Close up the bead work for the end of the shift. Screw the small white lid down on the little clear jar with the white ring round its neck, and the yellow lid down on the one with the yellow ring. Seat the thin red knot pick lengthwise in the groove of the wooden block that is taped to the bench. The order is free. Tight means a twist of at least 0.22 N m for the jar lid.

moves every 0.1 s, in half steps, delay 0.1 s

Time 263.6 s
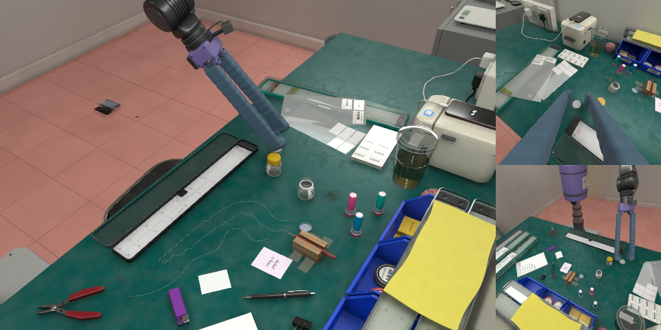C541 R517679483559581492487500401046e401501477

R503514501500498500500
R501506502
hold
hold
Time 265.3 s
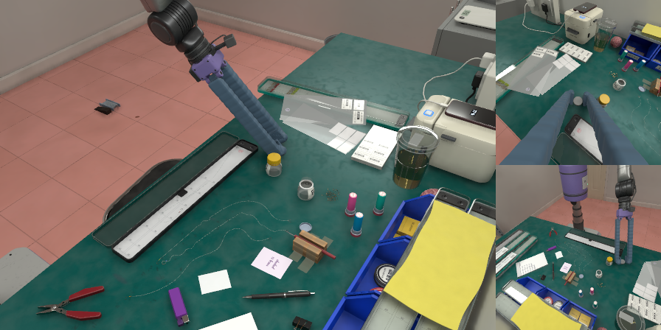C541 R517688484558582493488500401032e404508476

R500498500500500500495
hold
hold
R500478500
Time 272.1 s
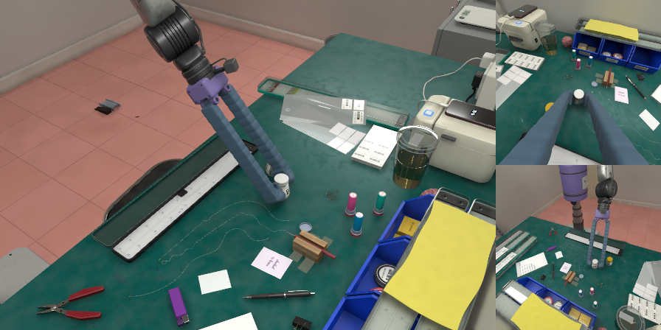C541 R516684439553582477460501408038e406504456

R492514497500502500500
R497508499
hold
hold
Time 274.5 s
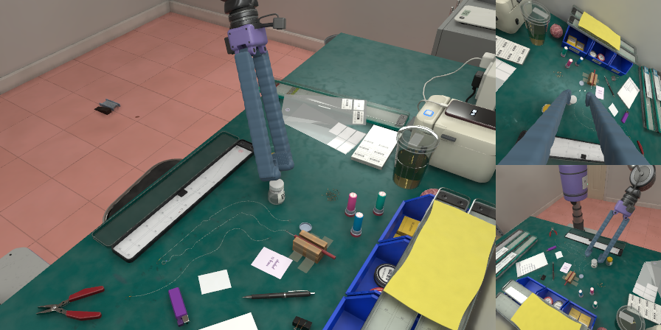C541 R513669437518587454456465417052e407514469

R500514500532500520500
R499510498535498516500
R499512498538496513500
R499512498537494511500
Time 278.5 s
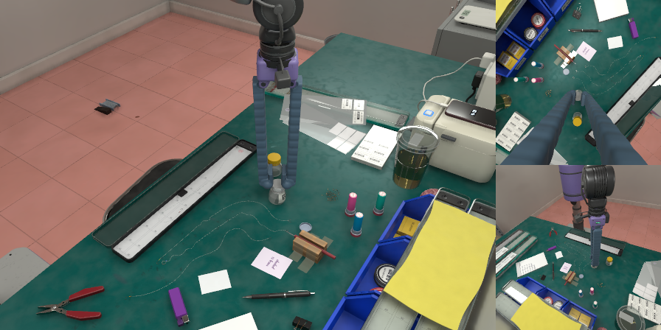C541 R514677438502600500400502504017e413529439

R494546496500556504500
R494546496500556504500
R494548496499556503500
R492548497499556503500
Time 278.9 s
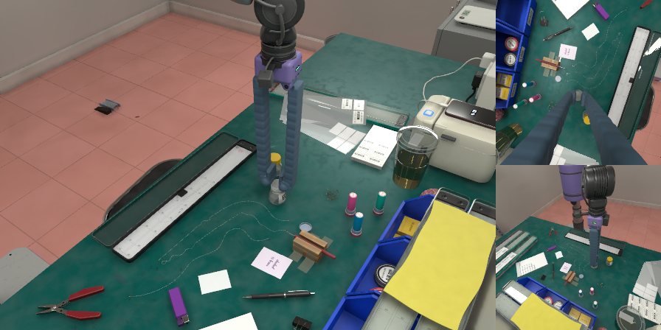C541 R514677438502600500413501550017e413530439

R492548497500556504500
R494548496502556504500
R491548495502558504500
R491550495500556504500
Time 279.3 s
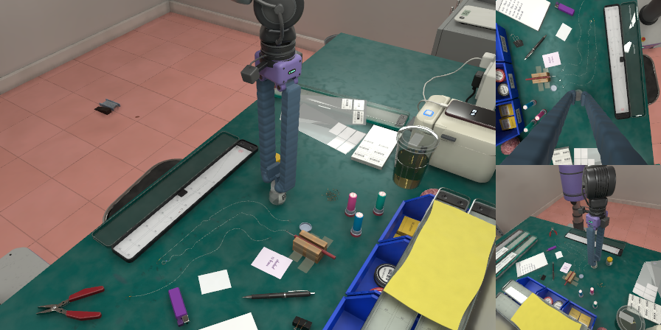C541 R514677438502600500441501581017e413529439

R492550497500556504500
R492550497502556504500
R491550495502556504500
R489550496502556504500
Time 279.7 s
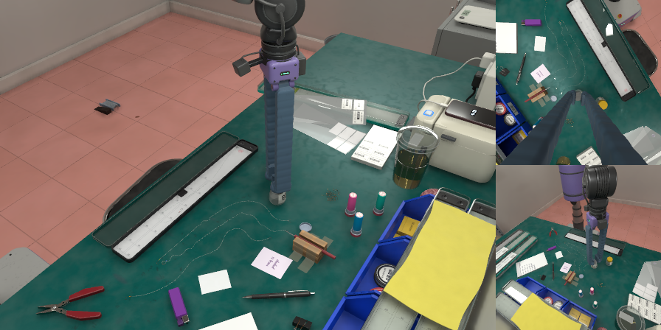C541 R514677438502600499479501598017e414530439

R489550496501556502500
R489552496501558502500
R489552496504556503500
R489552496504556503500
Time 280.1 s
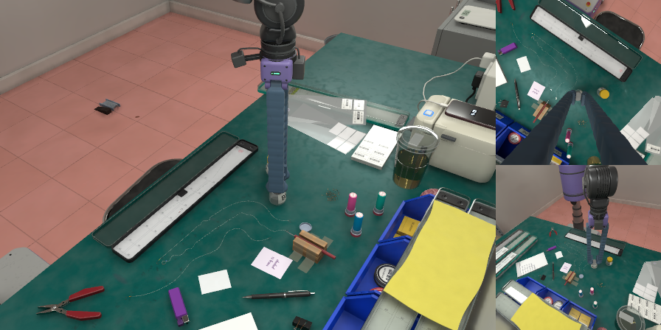C541 R514677438502600499521501598017e413530440

R490552498504556503500
R490552498504556503500
R490552498504556503500
R490552498503556501500
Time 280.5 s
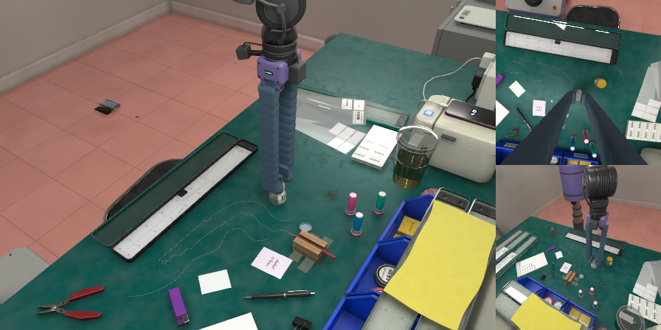C541 R514677438501600499555500584017e414531440

R490554498503556501500
R492552497503556501500
R493552495503556501500
R491552495503556501500
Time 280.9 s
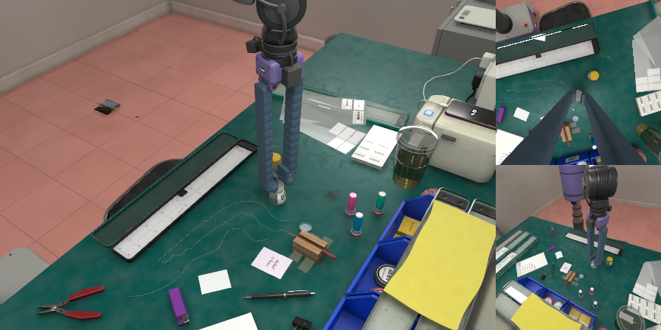C541 R514677438501600499587500550017e414531440

R492552497502558499500
R492552497500556500500
R490552498501554502500
R492552497501552502500
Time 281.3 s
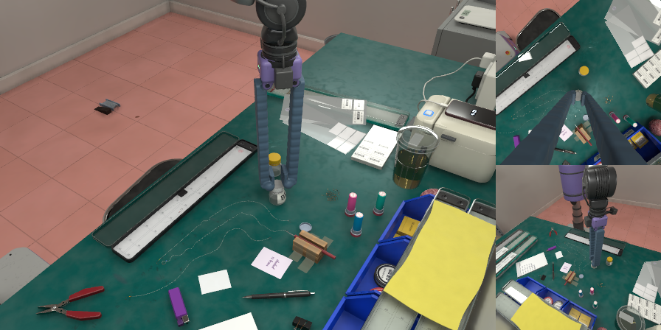C541 R514677438501600499600499510017e414531439

R491552500503554501500
R491552500500554500500
R491554500500554500500
R491554500500554500500
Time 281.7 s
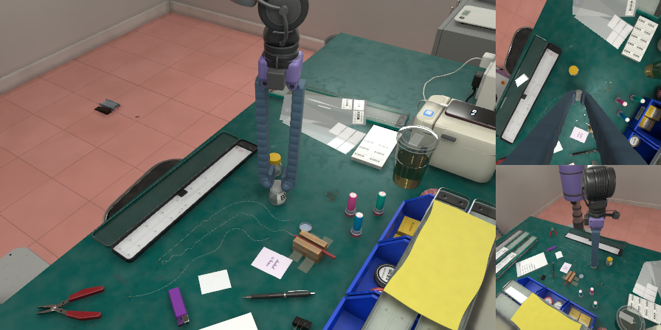C541 R514677438500600500596500470017e414533439

R492552502500554500500
R492552502500554500500
R493552504499554498500
R496552504499542498500
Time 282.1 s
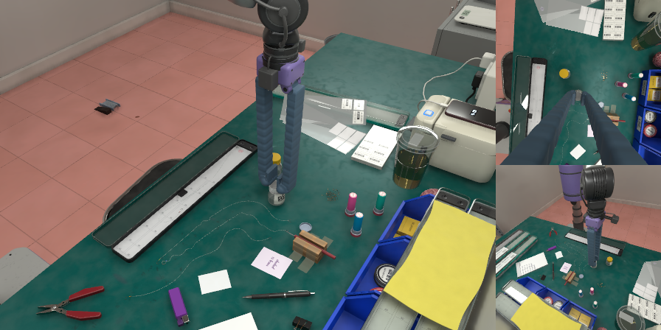C541 R513677437500600501577501436017e414533438

R496552504497522499500
hold
R497552504
hold
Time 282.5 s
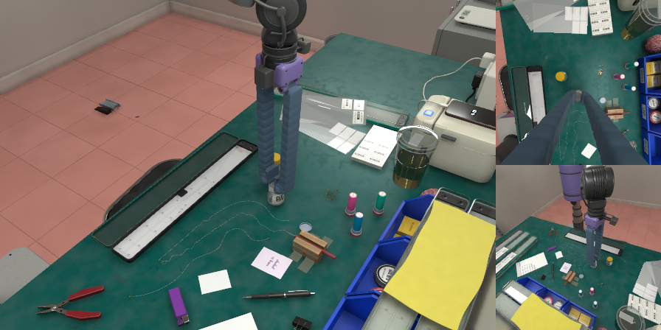C541 R513677437500600500567500426017e414532438

R497552504500512500500
R497550504498532501500
R497550504497546499500
R497550504497550499500
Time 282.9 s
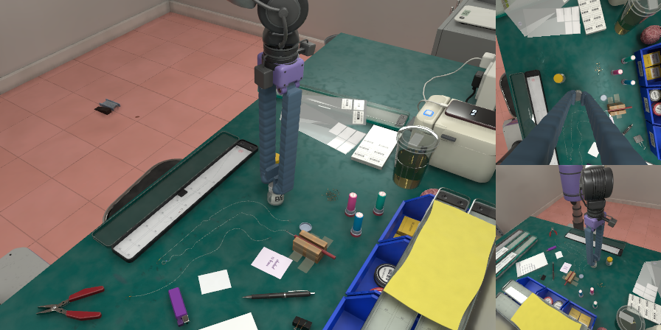C541 R513677437499600501556501417017e414533438

R504502500500500500500
hold
hold
R499506498
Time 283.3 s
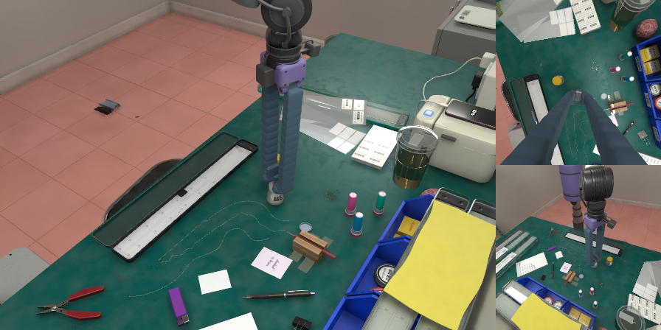C541 R513677438499600502552502415018e414532438

hold
hold
hold
R502502499
R500486500
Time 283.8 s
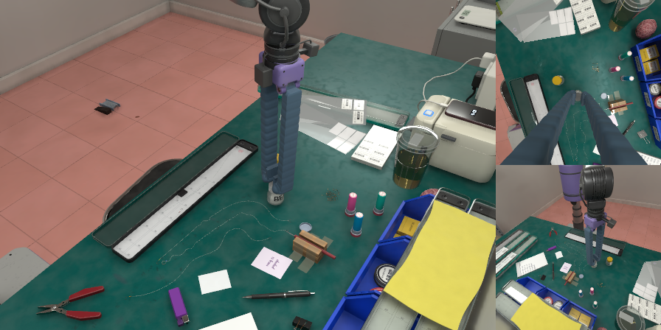C541 R513677438499600501552502415018e414532438

R500466500502500499540
R498446501510498497540
R494444501520496495540
R491452500527494491540
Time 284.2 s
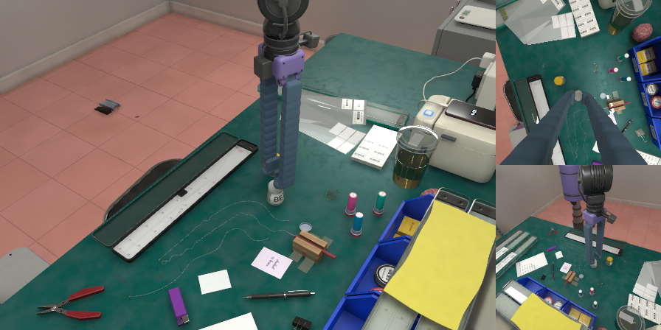C541 R513671438500600504552503415036e413525436

R487458502534494488522
R486460503535498485500
R483460502533500481500
R479460502530502479500
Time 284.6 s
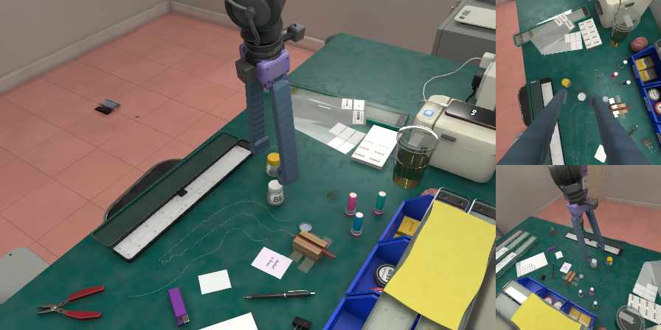C541 R511662438509596525556516419080e407508423

R476460501524506477500
R473460500515508477500
R469462500505508478500
R469466500498510479500
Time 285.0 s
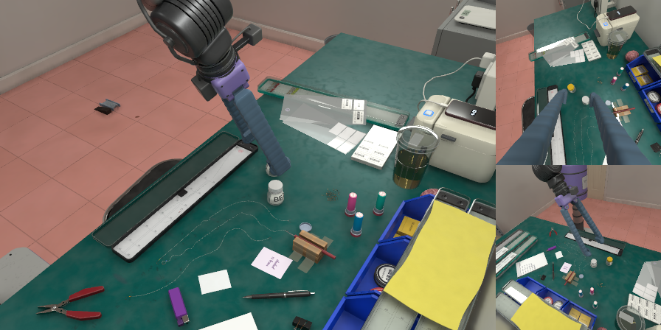C541 R506654439527588540556519420080e398489414

R469468500490508480500
R466468499481506485500
R474476502482504491500
R483486502487502497500
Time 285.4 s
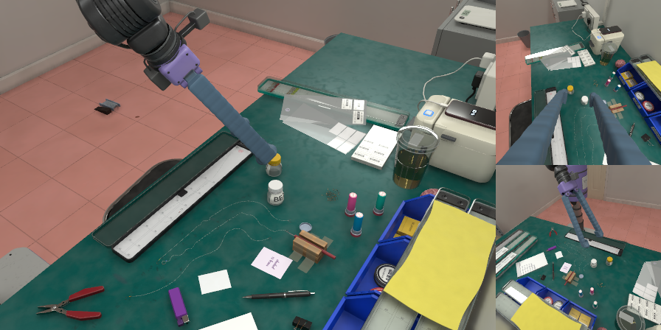C541 R499647438544584532553504415080e389472418

R490494498494500501500
R496496500496500502500
hold
R500500500
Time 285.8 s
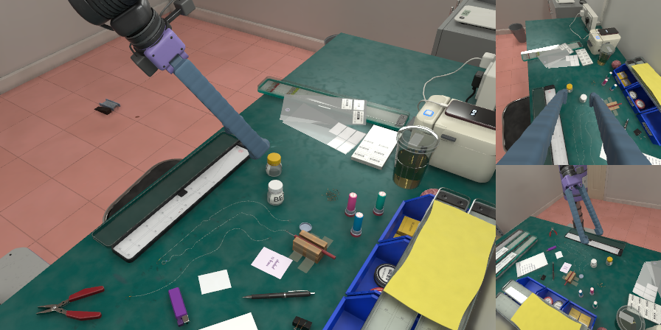C541 R497645438546585526552498414080e386467422

hold
hold
hold
hold
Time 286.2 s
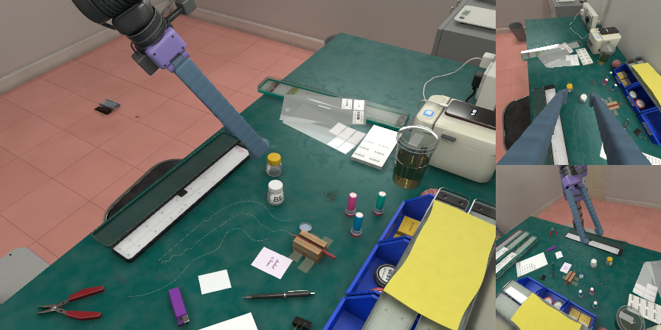C541 R497645439545585525552498414080e386467422

hold
hold
hold
hold
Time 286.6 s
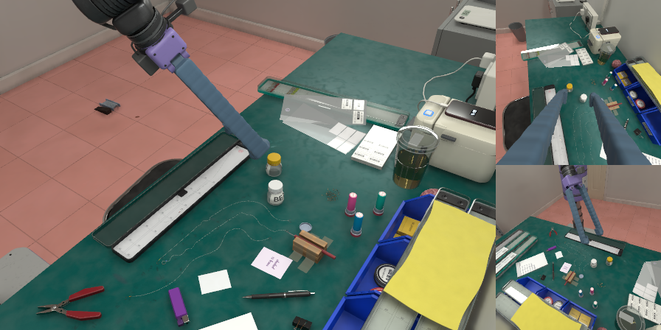C541 R497645438545585525552498414080e386468422

hold
hold
hold
hold
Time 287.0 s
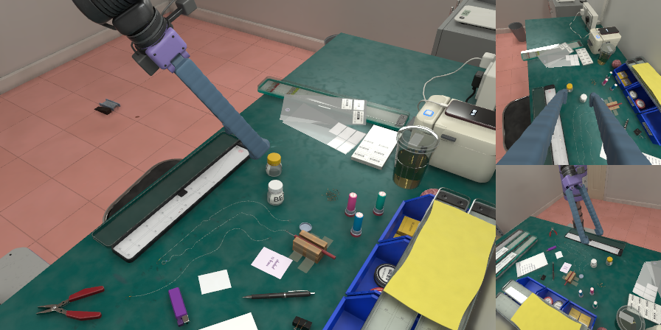C541 R497645438545585525552498414080e386468422

done
